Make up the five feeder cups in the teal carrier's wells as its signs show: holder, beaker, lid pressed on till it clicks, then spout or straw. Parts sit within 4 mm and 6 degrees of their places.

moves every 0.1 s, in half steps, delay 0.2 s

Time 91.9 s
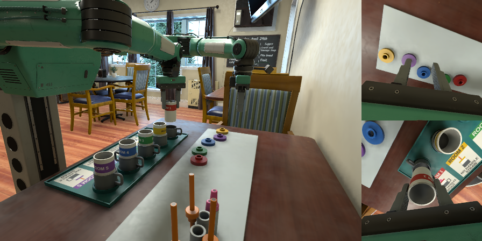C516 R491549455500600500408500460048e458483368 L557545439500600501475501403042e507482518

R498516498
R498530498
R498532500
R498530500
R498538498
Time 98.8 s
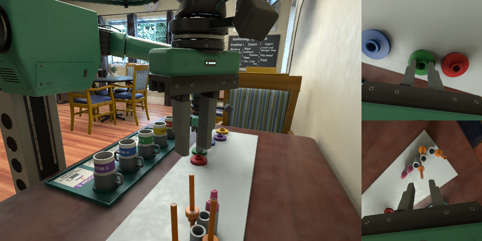C516 R504531315500600500419500442029e411474300 L518577418500600501476501403024e507498507

L498414502
R498498502 L498400500e506448502
L494406500
L482420499
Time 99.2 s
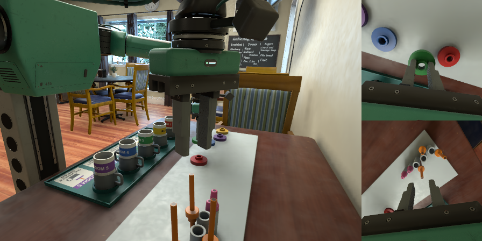C516 R504531315500600500419500442029e411474300 L518561418501600501476501403024e508490509

L450442495500502500500
L418456490
L399466487
L395476484e503486474
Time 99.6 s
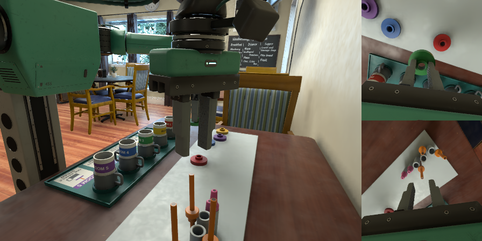C516 R504531315500600500419500442029e411474300 L508547416501600500475501403024e508483509

L395486486
L395490486
L397496486
L405506487
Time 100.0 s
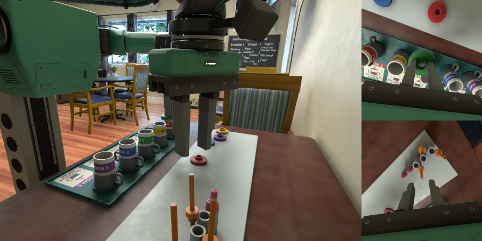C516 R504531314500600500419500442029e411474300 L486544413501600500475501403024e508481502

L436520493
L470528498
L490520501
L498506502
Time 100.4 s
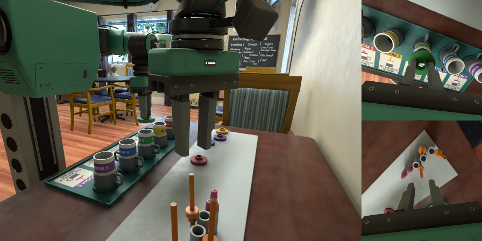C516 R504531314500600500419500442029e411474300 L471547410501600501475501403024e508484495

hold
hold
L500518502
L502536502
L502538502
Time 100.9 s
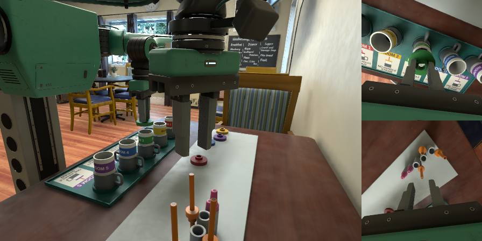C516 R504531314500600500419500442029e411474300 L471549410501600500475500403024e508486495

L500526500
L498512502
L498502502
hold
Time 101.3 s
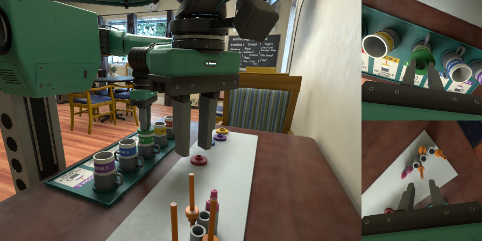C516 R504531314500600500419500442029e411474300 L472556410500600501475501403024e508489495

hold
L500506504
L500516504
L500522504
L500526504
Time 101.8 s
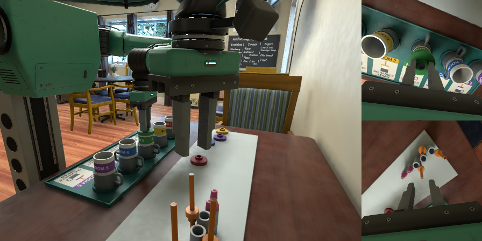C516 R504531314500600500419500442029e411474300 L472557410501600500475500403024e508490495

L500528504
hold
hold
hold
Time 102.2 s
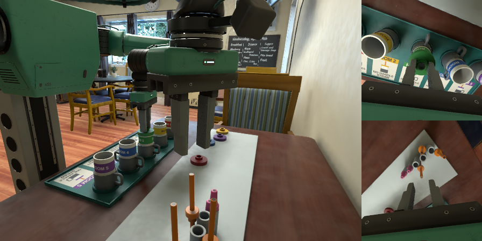C516 R504531315500600500419500442029e411474300 L472557410501600500475500403024e508490495

L500514504
L500502502500498500515
L498500502
L498498502500500500500
hold
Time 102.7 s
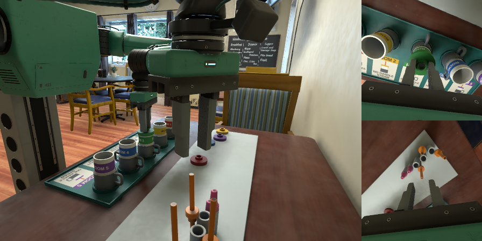C516 R504531314500600500419500442029e411474300 L472557410500600500476501403038e508490495

L498494504
L500478504
L506462504
L531468518
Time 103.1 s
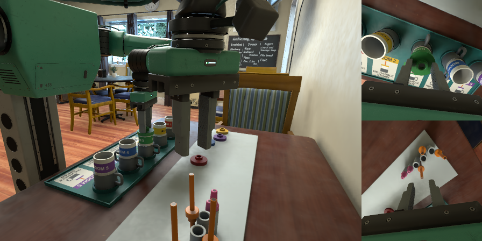C516 R504531314500600500419500442029e411474300 L472556410500600501476501403039e508489495

L558484531500500500503
L580502542e500492566
L588514547e497500564
L588522547e495508560
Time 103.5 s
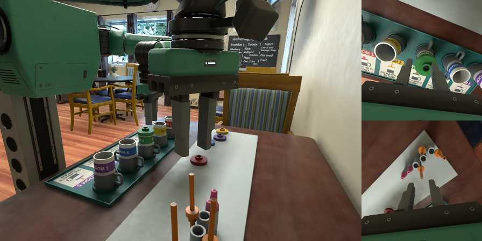C516 R504531314500600500419500442029e411474300 L481551415500600501476501403042e508486505

L588526545e493510554
L586528545e493508552
L586528545
L584532545
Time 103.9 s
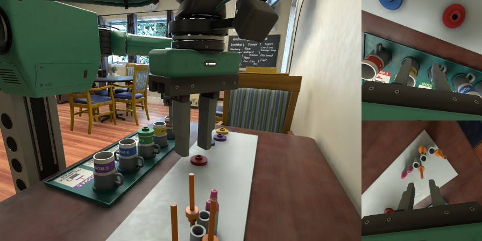C516 R504531314500600500419500442029e411474300 L500556424500600501476501403042e507487518

L586532543
L582538542
L574540538
L553536527
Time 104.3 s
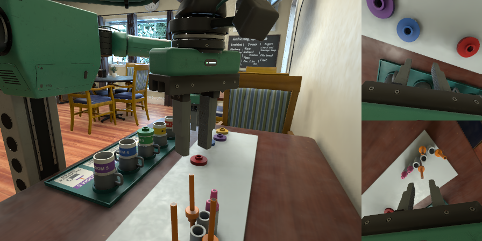C516 R504531315500600500419500442029e411474300 L519564434500600501476501403042e505491525

L531530516
L512516507
L500504502
hold
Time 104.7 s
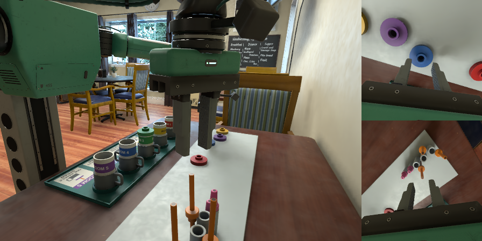C516 R504531315500600500419500442029e411474300 L529571439500600501476501403042e504494526

hold
L498510500
L498522500e498508494
L496526500e498510492
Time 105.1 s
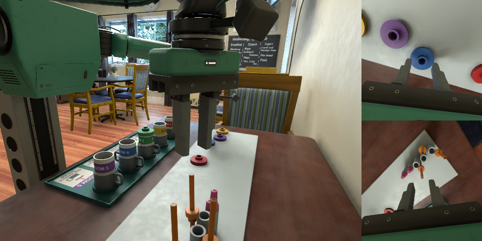C516 R504531315500600500419500442029e411474300 L529572439500600501476501403042e504494526

L498522500e501508490
hold
L498502502
L498498502
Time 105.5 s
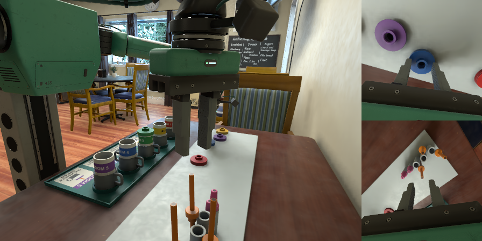C516 R504531315500600500419500442029e411474300 L529577439500600501476501403042e504495525

L498498502498500500475
hold
L498498502500500500500
hold
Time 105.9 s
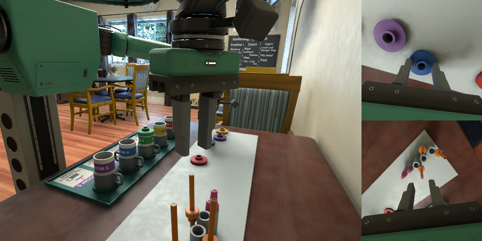C516 R504531315500600500419500442029e411474300 L529577439500600500476500403029e504496526

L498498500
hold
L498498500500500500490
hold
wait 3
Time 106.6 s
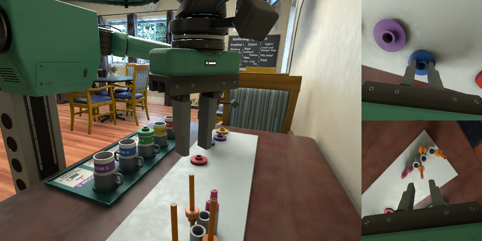C516 R504531315500600500419500442029e411474300 L529577439500600501476501403024e504496525

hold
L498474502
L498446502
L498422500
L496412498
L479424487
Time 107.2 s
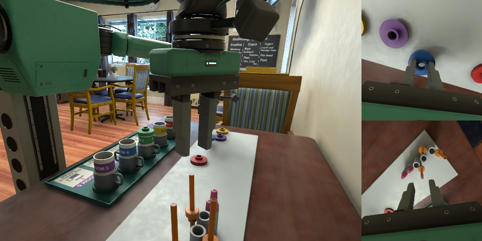C516 R504531315500600500419500442029e411474300 L529567439500600500476500403024e504491527

L461444472e507476480
L440460457e510480466
L425466446e510488456
L417472439e511494449
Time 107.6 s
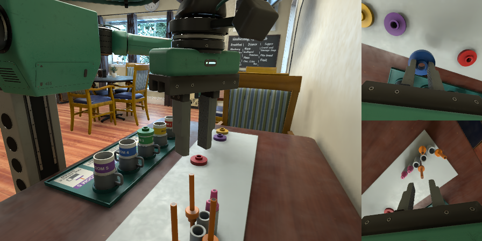C516 R504531315500600500419500442029e411474300 L522554433500600500476500403024e505486524

L417478439e511492443
L417480439
L417480439
L417480439
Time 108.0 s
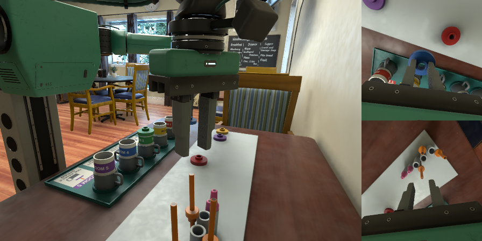C516 R504531315500600500419500442029e411475300 L504550420500600501476501403024e508484512

L417484439
L417486439
L417488441
L415490441
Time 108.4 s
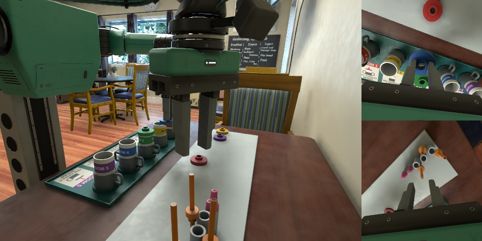C516 R504531314500600500419500442029e411474300 L486546406501600500476501403024e508483496

L417492441e487494413
L421496442
L429502448
L452516467
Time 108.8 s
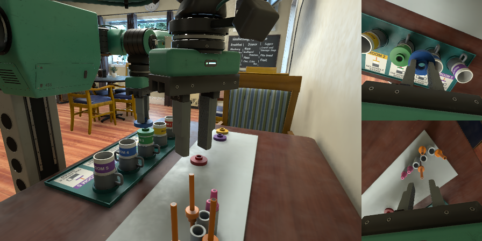C516 R504531314500600500419500442029e411474300 L468545393501600501476501403024e505482478

L477524485
L492516498
L498504502
hold
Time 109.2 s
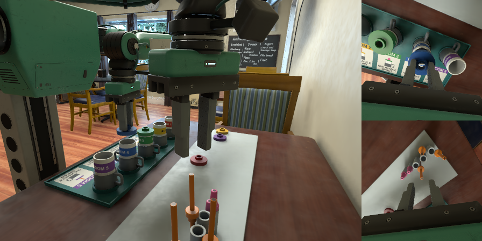C516 R504531314500600500419500442029e411474300 L462549388500600500476500403024e503485470

hold
L500516502
L502534504
L502536504
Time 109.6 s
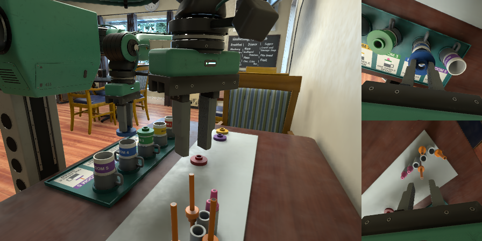C516 R504531314500600500419500442029e411474300 L462550387500600500476500403024e503486470

L500526504
L498512502
hold
hold
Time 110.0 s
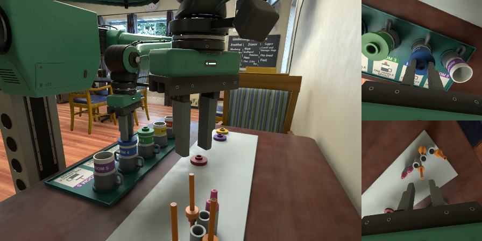C516 R504531314500600500419500442029e411474300 L462556388500600500476500403024e503490470

hold
hold
hold
L500498504
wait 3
L500506504
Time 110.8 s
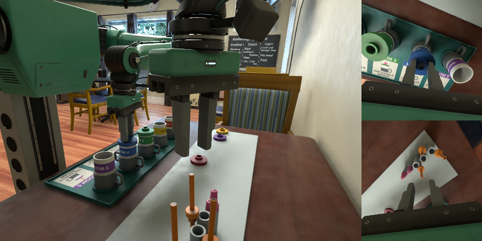C516 R504531314500600500419500442029e411474300 L462556388500600500476500403024e503490471

L500514504
L500520504
L500528506
hold
hold
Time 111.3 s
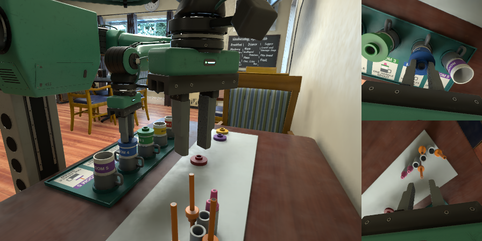C516 R504531315500600500419500442029e411474300 L462557388501600500476500403024e503490471

L500514504
L500502504502500500515
L500500504
L498498502
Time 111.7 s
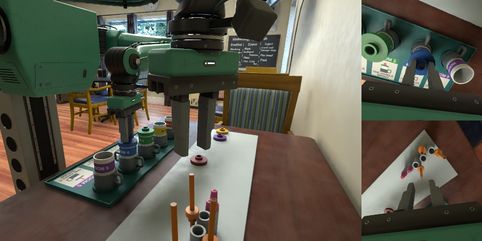C516 R504531314500600500419500442029e411474300 L462557388500600500476500403024e503490471

hold
L498494504
L500478504
L508462504
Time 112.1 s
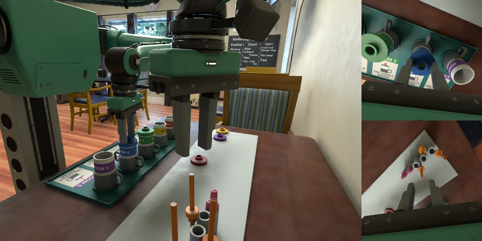C516 R504531314500600500419500442029e411474300 L462557388500600500476501403039e503490471

L536466510
L565480518500500500503e512482539
L585494523e513486549
L597502523
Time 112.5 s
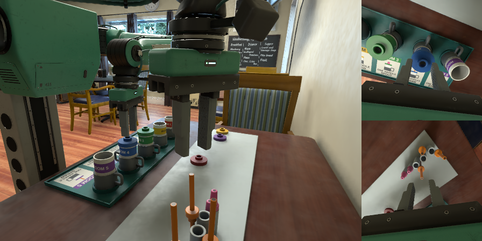C516 R504531314500600500419500442029e411474300 L467551389500600501476501403039e505486475

L599510525
L597512523
L595516523
L593520523
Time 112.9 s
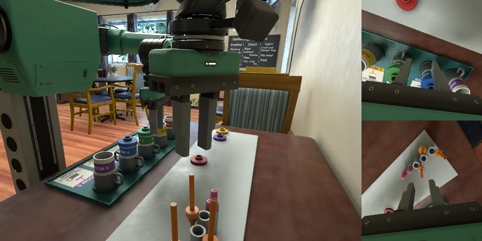C516 R504531314500600500419500442029e411474300 L488552394500600501476501403042e507486486

L593530525
L585538523e501512518
L563548517e498522508
L538554510e496530500
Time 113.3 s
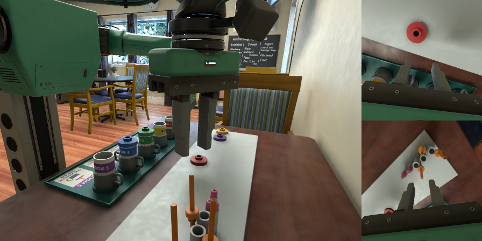C516 R504531314500600500419500442029e411474300 L509558399500600501476501403042e507489491

L516554505e496528494
L502544502
L498522500
L498506502
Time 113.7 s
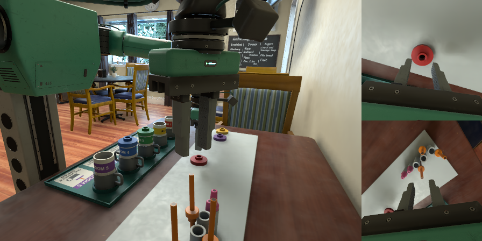C516 R504531314500600500419500442029e411474300 L516570401500600501475501403042e507495491

hold
hold
L498510502
L498522502
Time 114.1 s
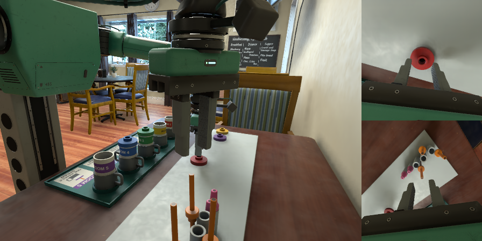C516 R504531314500600500419500442029e411474300 L516572401500600501476501403042e507495491

L496526500
L498522502
L500512502
hold
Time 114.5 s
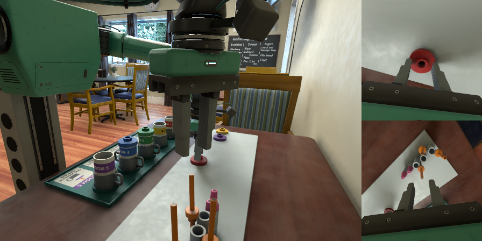C516 R504531314500600500419500442029e411474300 L516577400500600501475501403042e506498490

hold
L498498502500500500475
hold
hold
hold
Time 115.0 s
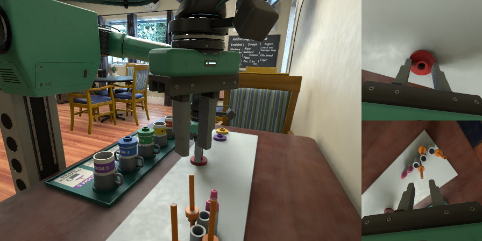C516 R504531314500600500419500442029e411474300 L516577400500600501475501403024e506498490

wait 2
L500470502498500500490
L498440502
L498412502
L496400502e506450502
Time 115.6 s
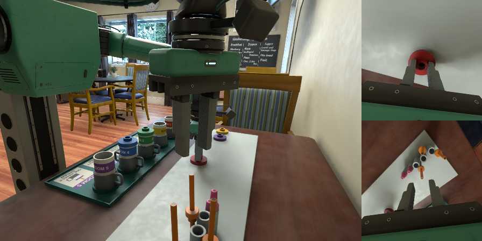C516 R504531314500600500419500442029e411474300 L516573400500600500476500403024e507496492

L496408508e506446506
L491424520e503460516
Re508500504 L477444551
L464458578e502482572
